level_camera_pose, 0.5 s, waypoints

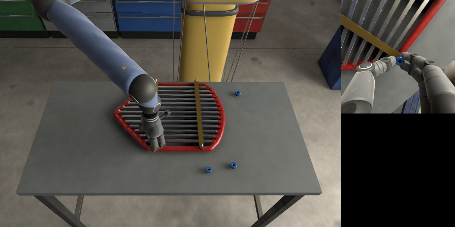R -64 959 550, 0 100 0, 53 0 -85, 10, tips 0 -16 176, 15 16 177, -15 16 177. Base. Camera 1881, 1 81 59, 100 -1 0
R484740387500600500553500415010t500500500i500500500m500500500 B500500500

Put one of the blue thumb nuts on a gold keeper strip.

R485740388500600499469499405000t500526487i500478490m500480491
